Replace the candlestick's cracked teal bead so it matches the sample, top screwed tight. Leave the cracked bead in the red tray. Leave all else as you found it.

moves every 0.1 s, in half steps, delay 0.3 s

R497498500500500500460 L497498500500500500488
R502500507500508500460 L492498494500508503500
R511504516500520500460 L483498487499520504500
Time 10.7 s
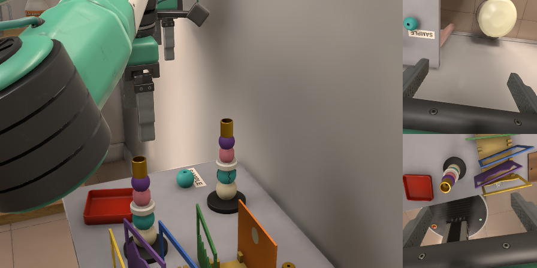C526 R478576422501600501529500404110e469534330 L478584531499600500470500596110e405542587

R523510536498540499467 L470500474498536509500
R538516559498564499500 L460500464499552514500
R550522576500584500500e537486577 L456498459501560518500
R556526584500596500500e535486585 L459498458503562520500e527478478
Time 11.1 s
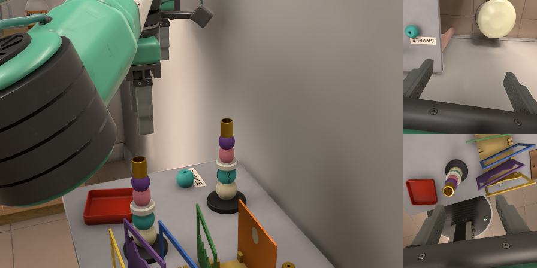C526 R480577424500600500519500402060e470534331 L476584529497600500480500598098e406542587

R558526588501598498500e533488591 L462498458504562518500e526460472
R557526590501600498500 L465496458504562518500e527446465
R558526588501600498500 L472496458507562518500e533444457
R560526589500600497500 L476496459511562516500e532432449
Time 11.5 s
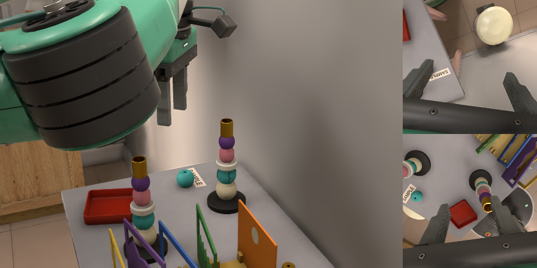C526 R491582440500600499459499409056e477531346 L468584521485599504523499597098e410541584

R560524586500598497500 L482498458512562514500e534434443
R553522582501590498500 L488496460513562513500e532436439
R542518563501572498500 L493496460513562513500e534446436
R528512542501550498500 L496496459515562509500e531446430
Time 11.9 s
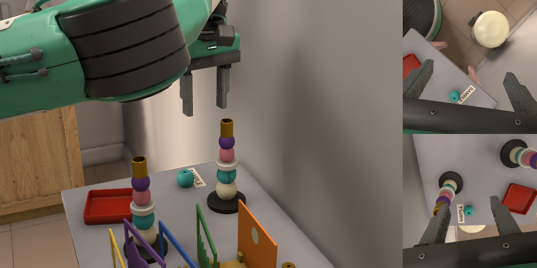C526 R504588459500600499409499458056e483529366 L462584512478596519563499577098e415528576

R516504522501528498500 L502496458517560508500e529454429
L507496458518562506500e526450424
R499498502501502498500 L515496458518562503500e525460428
R498498499 L519496456517562501500e526478437
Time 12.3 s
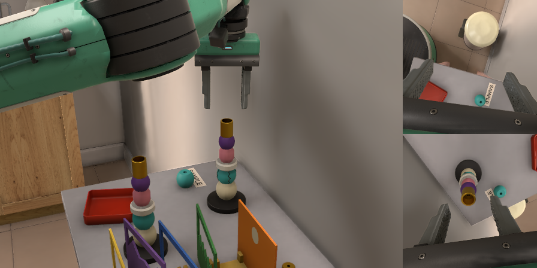C526 R512591471499600499400500504056e485530381 L461584504483591537591500541098e422516562

L521500456517562501500e526492444
L524502456518562499500e523494447
L529506456518562496500e521496453
L531510453518562493500e521500460
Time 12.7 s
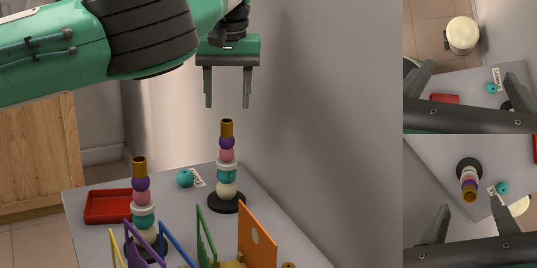C526 R512592471500600500400500506056e485530382 L465583495502585552600500497098e427507548

L534520456515562491500e517504465
L539528457515562491500
L546542460514562488500
L553558460513562487500e530544490
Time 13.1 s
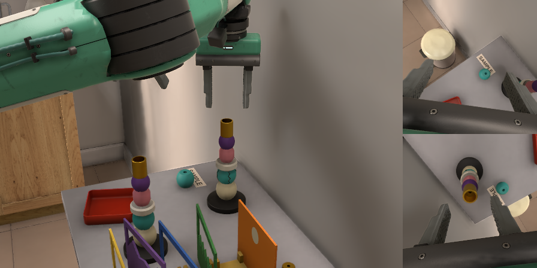C526 R512591471500600500400500506056e485530382 L471585485529577556589500454098e431506537

L558578467510556487500
L562594475507550488500
L564604479504546488500
L563606483504544488500
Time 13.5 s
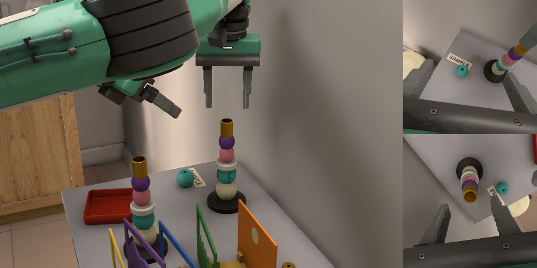C526 R512591471500600500400500506056e485530382 L482596477558569544560501420098e435510532

L559602485501540488500
L553594488501536488500
L541574489502528491500
L528548494499518494500e508562522
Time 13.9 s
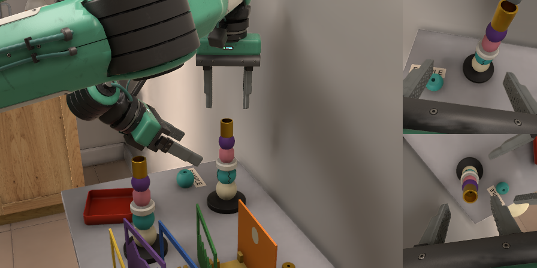C526 R513592471500600500400500506056e485530382 L496617472575562525531501405098e442524530

L514524498500510497500e502552530
Le500528520
hold
hold
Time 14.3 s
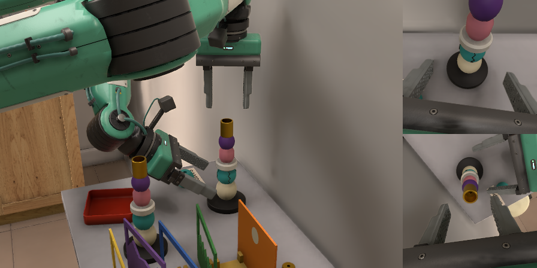C526 R513591471500600500400500506056e485530382 L504631470581558511513500401098e446537532

hold
hold
L499498502
R496496502
hold
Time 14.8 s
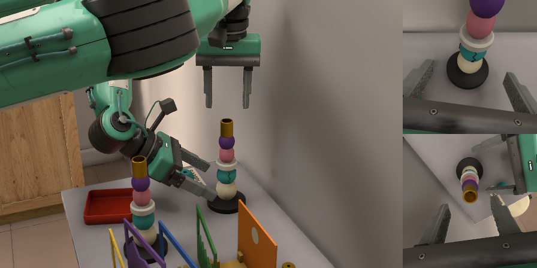C526 R513592471500600500400500506056e485530382 L504632470581557510512501401098e446540534

L497496500
hold
hold
R497506498500500500488 L504506501
R497516498 L513516503
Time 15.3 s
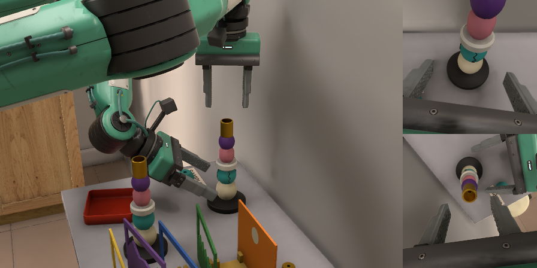C526 R512591472500600500400500506056e485530382 L504632470581557510512501401098e446540534

R497532498 L523530503e503550512
R498542499 L530538503e502562517
R498544499 L529538505
R498538499 L523528503
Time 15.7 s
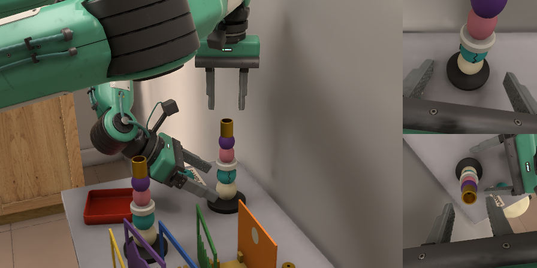C526 R512593471500600500400500506044e485531382 L505633470581557510512501401098e446541534

R497528498 L514518501
R496520499 L510514500
R497510500
L502500501
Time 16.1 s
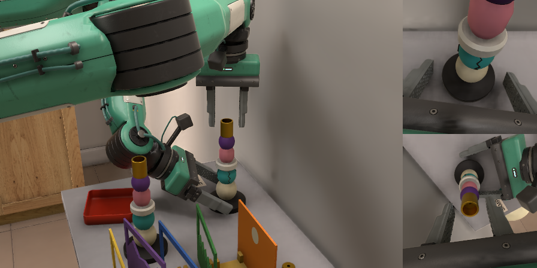C526 R512602471500600500400500506044e486535382 L511641471581557511512501401098e447551535

hold
R497496500500500500460 L499498502498500499460
R497496500500500500460 L497498500498500499460
R497498500500500500464 L497498500500500500460
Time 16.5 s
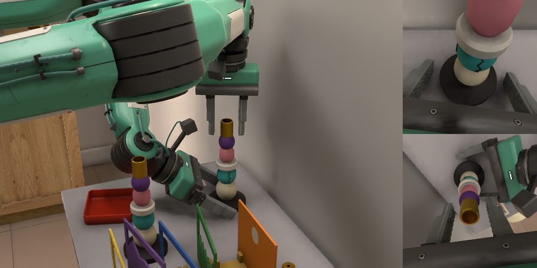C526 R512605471500600500400500506044e487537382 L513643471581557510512501401098e447553535

R497498500 L497498500500500500460
L497498500500500500490
L497498500500500500490
L498498499500500500490
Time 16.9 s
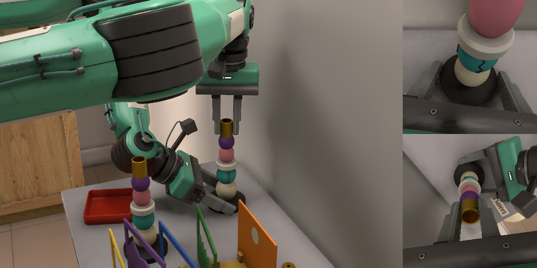C526 R512605471500600500400500506023e486537382 L513643471581557510512500401076e447553535

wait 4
R497498500500450500500
R497498500500400500500
R497498500500378500500
R497498500502376501500e503514502
R496498502502376501500
R496498502502374501500
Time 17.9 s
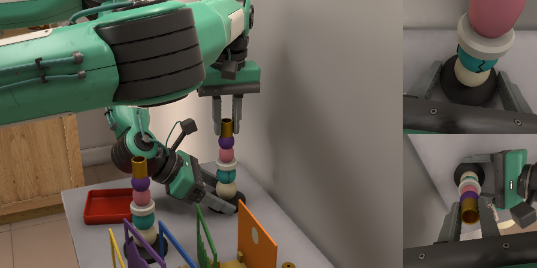C526 R512605471500600500404500472023e487538382 L513643471581557510512500401076e447553535

R496498502502374501500
R496498502503376502500
R494498501500376503500e502512501
R494498501500376503500
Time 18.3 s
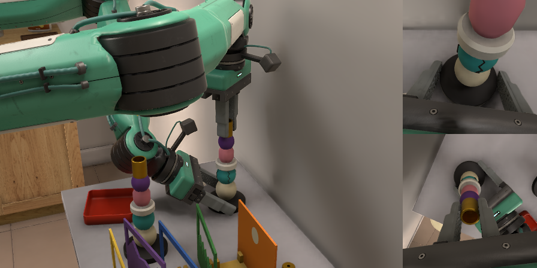C526 R512605471501600499462500407023e487541381 L513643471581557510512500401076e447553535

R494498501500376503500
R494498501500384503500
R494498501500424503500
R494498501500478503511
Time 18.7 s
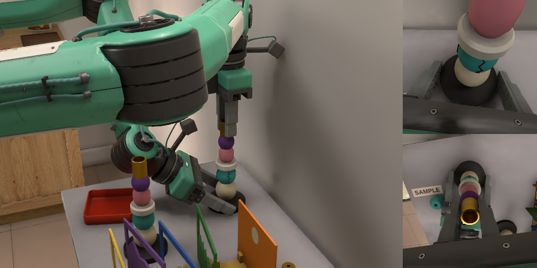C526 R512605471501600500549499413023e488543381 L513643471581557510512500401076e447553535

R496498499500544503500e500492507
R496498499499596502500
R497496500499620502500
R497498500500624500500
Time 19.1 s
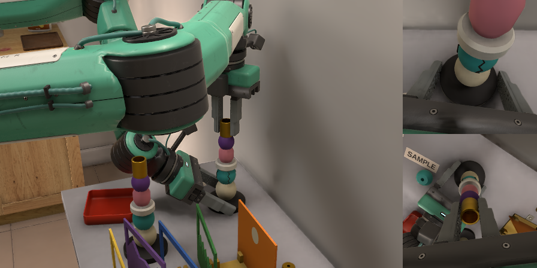C526 R512605471501600500587499450024e488545381 L513643471581557510512500401076e447553535

R498498499500624500500
R498498499498626499500
R499498502498624499500e498488506
R499498502500624500500
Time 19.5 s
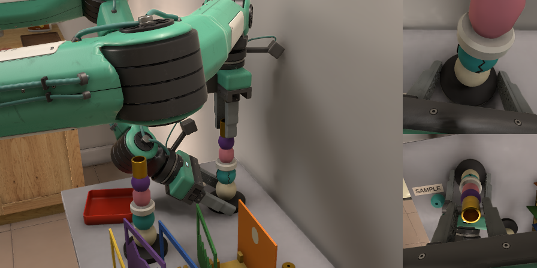C526 R512605471500600500528500404034e488543381 L513643471581557510512500401076e447553535

R497498500500624500500
R497500498500626500500
R498498499498624499500e497482508
R500498500498614499466
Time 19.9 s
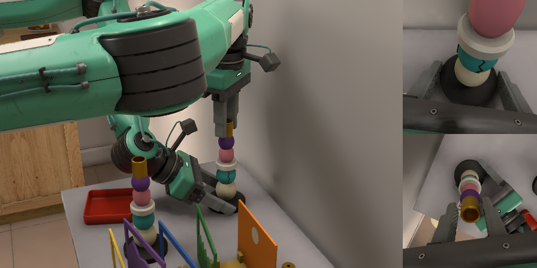C526 R512604471500600500442500419034e487540382 L513643471581557510512500401076e447553535

R499496502500570500500
R497498500500516500500
R497498500500450500500
R497498500500402500500 L499498502
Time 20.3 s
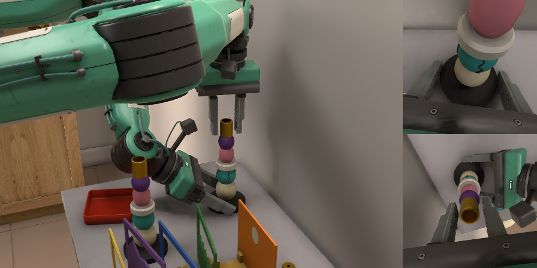C526 R512605471500600500400500492030e487537382 L513643471581557510512500401076e447553535

R497498500502380501500
R497498500502376501500e503516500
R497498500502374501500
R497498500502374501500
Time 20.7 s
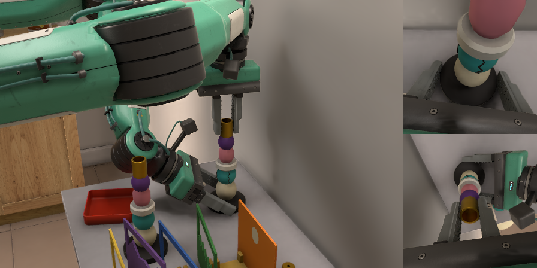C526 R512605471500600499405500469023e487538382 L513643471581557510512500401076e447553535

R497498500502376501500
R497498500500376503500e502512501
R497498500500376503500
R497498500500374503500
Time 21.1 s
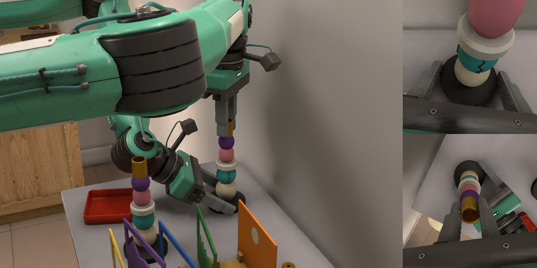C526 R512605471501600499465500406023e487541381 L513643471581558510512500401076e447553535

R497498500500376503500
R497498500500384503500
R497498500500426503500
R496498502500470503500
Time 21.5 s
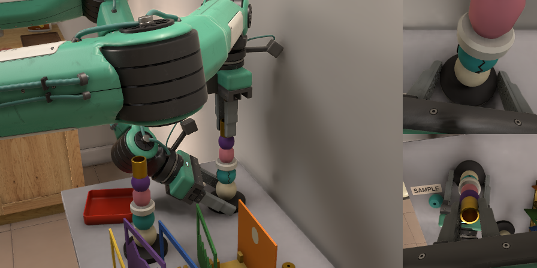C526 R512605471501600500552499414023e488543381 L513643471581558510512500401076e447553535

hold
hold
R497498500500550503511e500492507
R497498500499600502500
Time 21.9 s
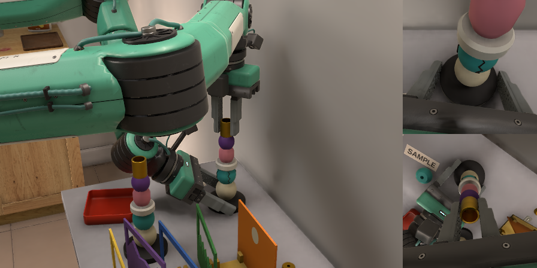C526 R512605471501600500589499454023e488545380 L513643471581558510512500401076e447553535

R497498500499624502500
R497498500499624502500
R497498500500624500500
R497498500500624500500
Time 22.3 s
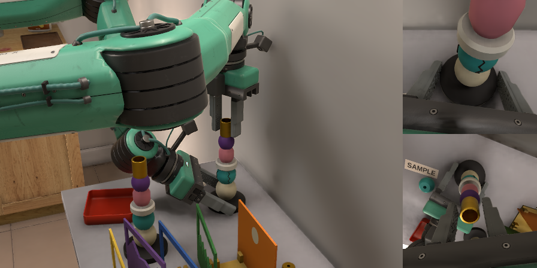C526 R512604471501600500569499428034e488543381 L513643471581558510512500401076e447553535

R497498500500624500500e498484506
R498498499500624500500
R499496502498624499500
R497498500498624499500
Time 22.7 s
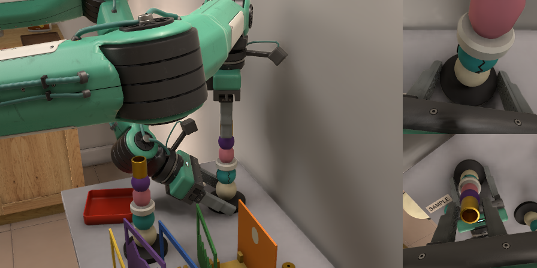C526 R512605471500600500486500401034e488542381 L513643471581558510512500401076e447553535

R499498502498624499500
R498498499500616500466
R498498499500572500500
R497498500500514500500
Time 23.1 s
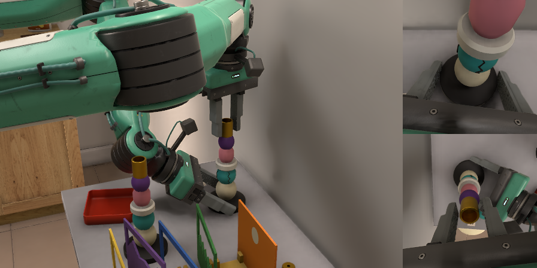C526 R512604471500600500414500449034e487539382 L513643471581558510512500401076e447553535

R497498500500450500500
R497498500500402500500e502510501
R497498500501380498500
R497498500502376501500
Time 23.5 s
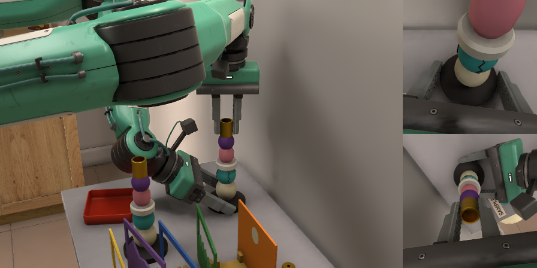C526 R512604471500600500400500498024e487538382 L513643471581558510512500401076e447553535

R497498500502376501500
R497498500502376501500e502512501
R497496500502374501500
R497496500502374501500
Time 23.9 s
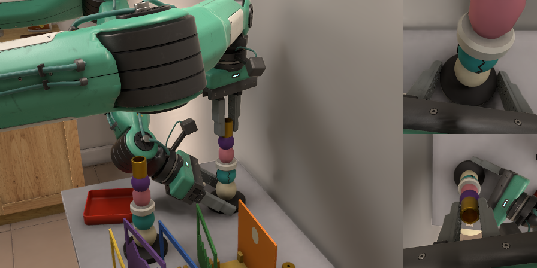C526 R512604471500600500430500428023e487540382 L513643471581558510512500401076e447553535

R497496500502376501500
R497496500502376501500
R497496500500376503500e502512504
R497496500500382503500
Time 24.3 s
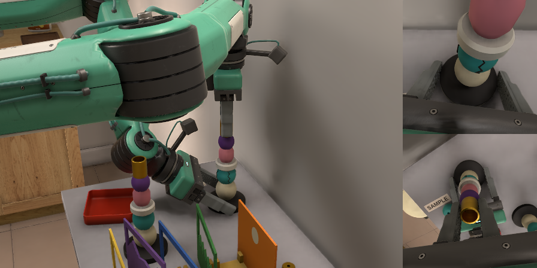C526 R512604471501600500513500401023e488542381 L513643471581558510512500401076e447553535

R497496500500424503500
R497496500500478503511
R497496500499546502500
R497498500500596500500e500492507
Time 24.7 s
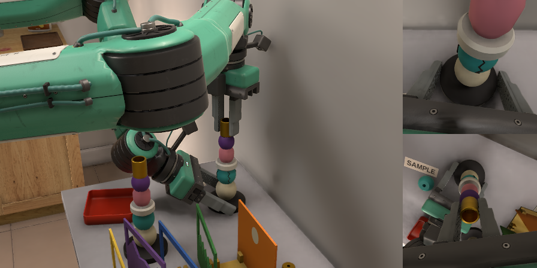C526 R512604471501600500584499447023e488545381 L513643471581558510512500401076e447553535

R497500500500620500500
R497498500500624500500
R497498500500624500500
R497498500500624500500e498486506
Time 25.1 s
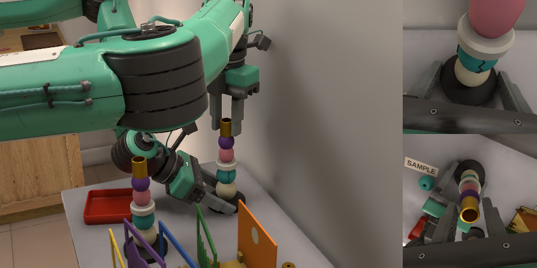C526 R512604471501600500571499430034e488544381 L513643471581558510512500401076e447553535

R497498500500626500500
R497498500500626500500
R497498500500624500500
R498498499498624499500
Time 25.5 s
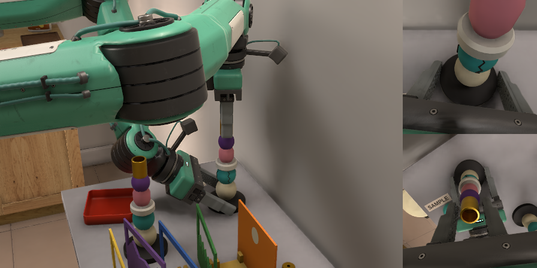C526 R512604471500600500490500401034e487542381 L513643471581558510512500401076e447553535

R498498499498624499500
R497498500500616500466e498486509
R497498500500570500500
R497498500500514500500
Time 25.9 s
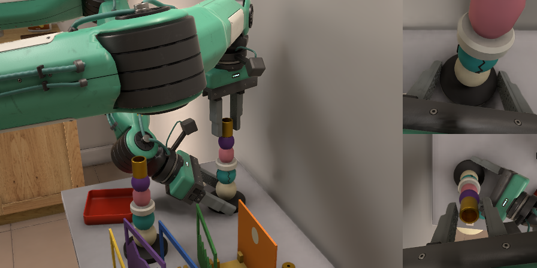C526 R512604471500600500416500446034e487539381 L513643471581558510512500401076e447553535

R497498500500450500500
R497498500500402500500
R497498500500380500500
R497498500502376501500
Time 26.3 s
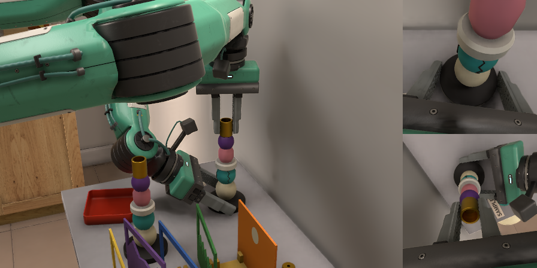C526 R512604471500600500400500494024e487537382 L513643471581557510512500401076e447553535

R497498500502376501500e503516502
R497498500502376501500
R497498500502378501500
R497498500502376501500e502510501
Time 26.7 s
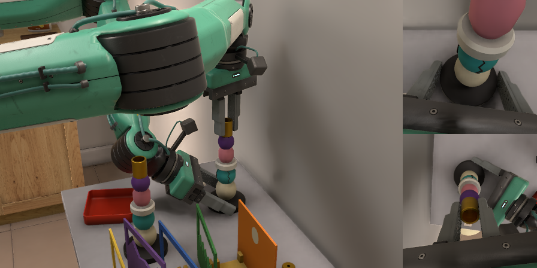C526 R512604471500600500433500426023e487540381 L513643471581558510512500401076e447553535

R497498500502376501500
R497498500500376503500
R497496500500376503500
R497496500500384503500
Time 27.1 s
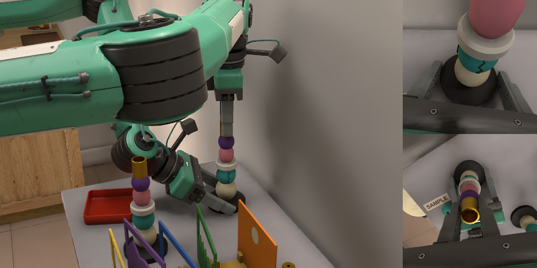C526 R512604471501600500516500401023e488542381 L513643471581558510512500401076e447553535

R497496500502426501500
R497496500502472501500
hold
hold
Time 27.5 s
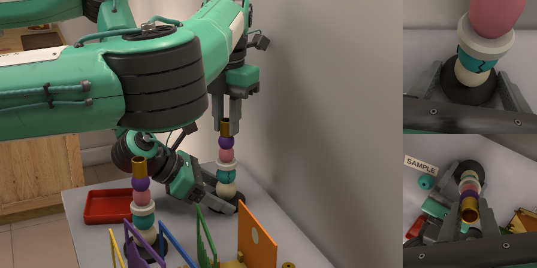C526 R512604471501600500586499449023e488545381 L513643471581558510512500401076e447553535

hold
hold
hold
R496496499
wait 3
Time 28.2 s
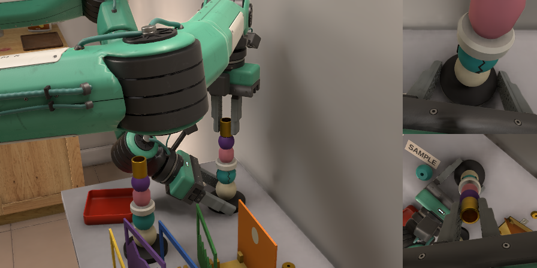C526 R512604471501600500591499459023e488545381 L513643471581558510512500401076e447553535

R497496500499548502511
R497496500499598502500e498488506
R497496500500624500500
R496494499500624500500
R497496500500624500500
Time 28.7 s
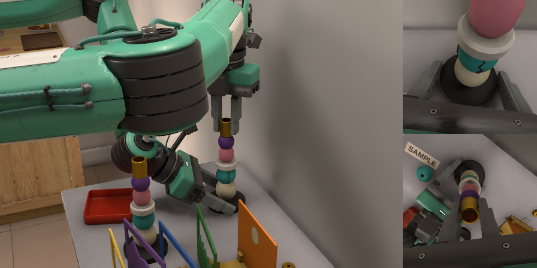C526 R512604471501600500586499449023e488545381 L513643471581558510512500401076e447553535

R497496500500624500500
R497498500500626500500e498486506
R498498499500624500500
R497498500500624500500
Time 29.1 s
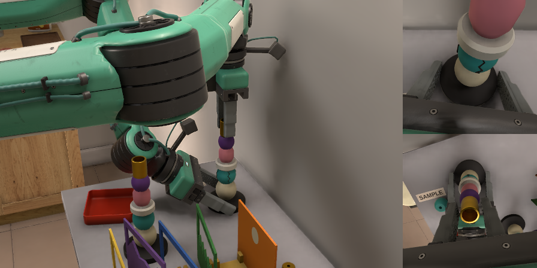C526 R512604471501600500515500401034e488542381 L513643471581558510512500401076e447553535

R497500500500626500500
R499498502498624499500
R500496500498614499466
R498498499500570500500
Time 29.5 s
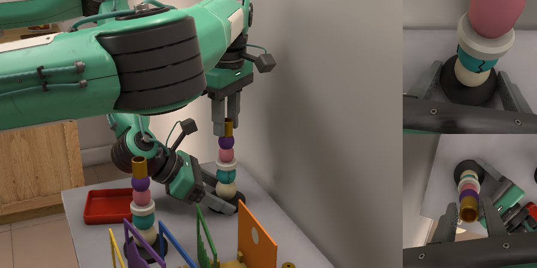C526 R512604471500600500431500427034e487540381 L513643471581558510512500401076e447553535

R498498499500516500500
R497498500500450500500e500502503
R497498500502404501500
R496498499502382501500
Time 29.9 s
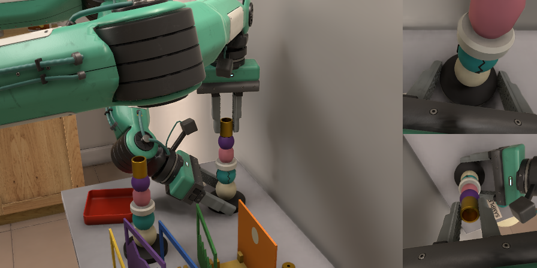C526 R512604471500600500400500493023e487538382 L513643471581558510512500401076e447553535

R496498499502376501500
R497498500502376501500e503516502
R497498500500376503500
R497498500500378503500
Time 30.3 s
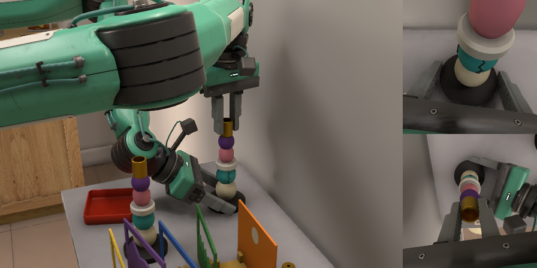C526 R512604471501600500419500442023e487539381 L513643471581557510512500401076e447553535

R497498500500376503500
R497498500500378503500e502512504
R496498499500376503500
R496498499500376503500
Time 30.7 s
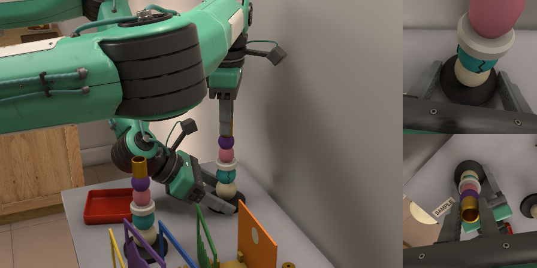C526 R512604471501600500494500400023e488542381 L513643471581558510512500401076e447553535

R497498500500384503500
R497498500502426501500
R497498500500480500511
R497498500500546500500e499494504
